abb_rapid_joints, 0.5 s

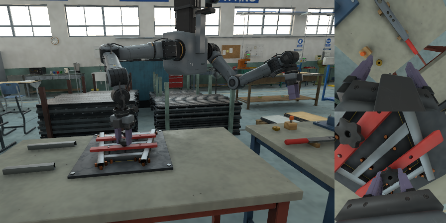R joints 94 117 -114 96 -70 -4 138, 155 -677 60, 0 0 -100, 93 36 0, 42. L joints 44 -11 -10 75 -2 -106 17, 658 76 208, 24 -7 -97, -1 -100 7, 94. Torso joints 489. Base. Camera 858 -1142 409, -66 71 -25, 74 68 -2
T_ROB_R: MoveAbsJ [94.3,116.8,-114.4,95.6,-69.7,-4.0,137.6], vmax, fine, tool0;
T_ROB_R: g_MoveTo 41.6;
T_ROB_L: MoveAbsJ [44.2,-11.3,-9.7,75.2,-2.4,-106.4,17.0], vmax, fine, tool0;
T_ROB_L: g_MoveTo 94.0;
Set_torso [489.0];
Set_base [0.0,0.0,0.0];

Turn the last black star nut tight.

T_ROB_R: MoveAbsJ [96.0,117.1,-114.9,95.5,-70.7,-4.7,148.1], vmax, fine, tool0;
T_ROB_R: g_MoveTo 57.5;
Set_base [-0.1,-0.1,0.0];
